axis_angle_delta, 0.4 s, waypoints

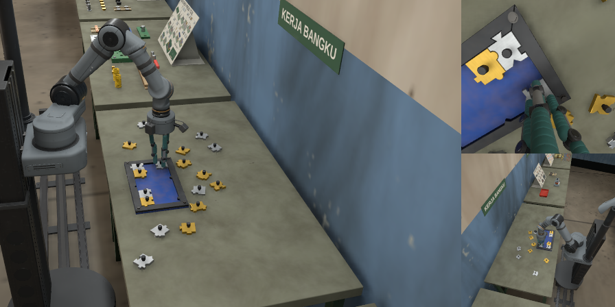R 422 40 26, 0 0 -100, -23 97 0, 29. Base. Camera 218 -1612 1074, 24 82 -52, 97 -24 6

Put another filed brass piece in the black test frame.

position: 0.2 -2.2 2.3; rotation: 0.07 0.11 0.99 3.5
base: 0.0 0.0 0.0
